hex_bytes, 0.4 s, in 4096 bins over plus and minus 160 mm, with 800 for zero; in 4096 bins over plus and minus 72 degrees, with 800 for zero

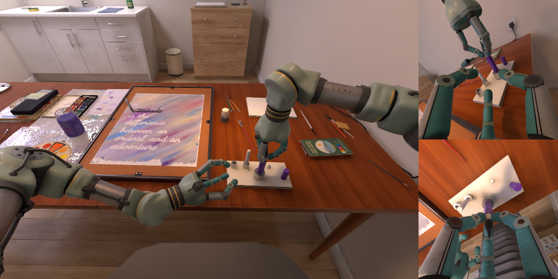R 174 431 402, 0 100 0, 39 0 -92, 13, tips 0 -14 146, 13 8 146, -12 7 146. L 56 461 350, 89 0 45, 45 0 -89, 44, tips 0 30 147, 26 -15 147, -26 -15 146. Base. Head 0 42. Camera 1311, 0 67 74, 100 0 0

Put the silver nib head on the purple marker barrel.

8007F47F78037FED36FFF800800800800800800800800800800800800800800800AFF800800800800800800800800800800800800800800
